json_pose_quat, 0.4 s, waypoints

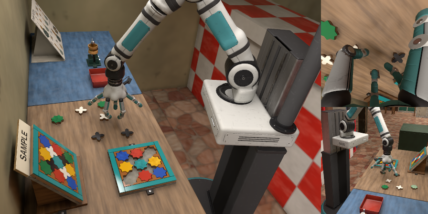R 534 -90 72, 0 0 -100, -2 100 0, 54, tips 0 -35 146, 113 -36 129, 20 29 147, -20 28 146, -112 -37 129. Base. Camera 463 877 814, -11 -80 -58, -99 6 10
{"arm": {"position": [0.534, -0.090, 0.072], "rotation": [0.002, 0.011, -1.000, -0.002], "gripper": 0.054, "thumb": [0.000, -0.035, 0.146], "index": [0.113, -0.036, 0.129], "middle": [0.020, 0.029, 0.147], "ring": [-0.020, 0.028, 0.146], "little": [-0.112, -0.037, 0.129]}, "base": [0.000, 0.000, 0.000]}

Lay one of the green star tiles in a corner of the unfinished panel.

{"arm": {"position": [0.599, -0.217, 0.055], "rotation": [0.000, 0.058, -0.998, -0.002], "thumb": [0.000, -0.034, 0.146], "middle": [0.020, 0.028, 0.147]}}
